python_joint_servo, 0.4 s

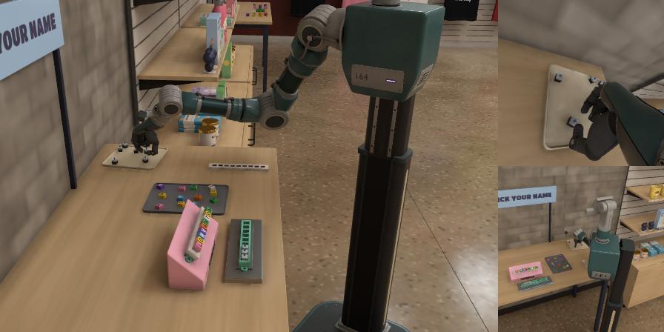R joints -17 30 49 93 4 -78 52, 240 -665 29, 0 0 -100, -3 -100 0, 10, tips 18 29 107, 17 65 108, 7 44 74, -10 40 66, -22 39 60. Torso joints 775. Base. Camera 1329 456 678, -76 -51 -41, -56 83 2
arm.servo_j([-0.291, 0.518, 0.847, 1.626, 0.065, -1.370, 0.905])
arm.gripper.move(0.010)
arm.move_thumb(0.018, 0.029, 0.107)
arm.move_index(0.017, 0.065, 0.108)
arm.move_middle(0.007, 0.044, 0.074)
arm.move_ring(-0.010, 0.040, 0.066)
arm.move_little(-0.022, 0.039, 0.060)
torso.move(0.775)
base.move(0.000, 0.000, 0.000)

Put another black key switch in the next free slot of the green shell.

arm.servo_j([-0.274, 0.506, 0.822, 1.576, 0.043, -1.321, 0.917])
arm.move_index(0.018, 0.065, 0.108)
arm.move_middle(0.006, 0.044, 0.073)
arm.move_little(-0.021, 0.039, 0.060)
